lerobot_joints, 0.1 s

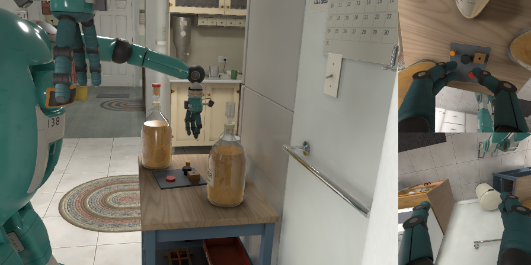R joints -27 113 65 115 -59 103 131, 297 -367 1154, 0 -1 -100, 0 100 -1, 126, tips 0 -75 146, 12 74 147, -12 74 147. L joints 66 71 -68 63 -88 74 -65, 515 494 829, 0 0 -100, 33 -95 0, 28, tips 0 23 146, 12 -22 146, -12 -22 147. Torso joints 477. Base. Camera 440 -906 1238, 7 96 -28, 100 -6 3
{"right_j1.pos": -26.7, "right_j2.pos": 112.8, "right_j3.pos": 65.1, "right_j4.pos": 115.1, "right_j5.pos": -59.0, "right_j6.pos": 103.3, "right_j7.pos": 130.5, "right_grip.pos": 100, "right_thumb_x.pos": 0.0, "right_thumb_y.pos": -74.9, "right_thumb_z.pos": 145.6, "right_index_x.pos": 11.5, "right_index_y.pos": 73.6, "right_index_z.pos": 146.7, "right_middle_x.pos": -11.5, "right_middle_y.pos": 73.6, "right_middle_z.pos": 146.7, "left_j1.pos": 65.7, "left_j2.pos": 70.6, "left_j3.pos": -67.5, "left_j4.pos": 63.1, "left_j5.pos": -87.8, "left_j6.pos": 74.3, "left_j7.pos": -64.9, "left_grip.pos": 22, "left_thumb_x.pos": 0.0, "left_thumb_y.pos": 23.1, "left_thumb_z.pos": 145.6, "left_index_x.pos": 11.5, "left_index_y.pos": -21.7, "left_index_z.pos": 146.4, "left_middle_x.pos": -11.5, "left_middle_y.pos": -21.9, "left_middle_z.pos": 146.5, "t1.pos": 476.6, "forward.pos": 0.0, "left.pos": 0.0, "turn_left.pos": 0.0}

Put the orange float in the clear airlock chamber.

{"right_j1.pos": -26.8, "right_j2.pos": 112.8, "right_j3.pos": 65.0, "right_j4.pos": 115.1, "right_j5.pos": -59.0, "right_j6.pos": 103.2, "right_j7.pos": 130.5, "right_grip.pos": 100, "right_thumb_x.pos": 0.0, "right_thumb_y.pos": -74.9, "right_thumb_z.pos": 145.6, "right_index_x.pos": 11.5, "right_index_y.pos": 73.6, "right_index_z.pos": 146.8, "right_middle_x.pos": -11.5, "right_middle_y.pos": 73.6, "right_middle_z.pos": 146.7, "left_j1.pos": 61.3, "left_j2.pos": 67.8, "left_j3.pos": -67.8, "left_j4.pos": 56.7, "left_j5.pos": -87.3, "left_j6.pos": 69.5, "left_j7.pos": -62.2, "left_grip.pos": 22, "left_thumb_x.pos": 0.0, "left_thumb_y.pos": 23.1, "left_thumb_z.pos": 145.8, "left_index_x.pos": 11.5, "left_index_y.pos": -22.1, "left_index_z.pos": 146.5, "left_middle_x.pos": -11.5, "left_middle_y.pos": -22.3, "left_middle_z.pos": 146.6, "t1.pos": 476.6, "forward.pos": -0.1, "left.pos": 0.0, "turn_left.pos": 0.0}
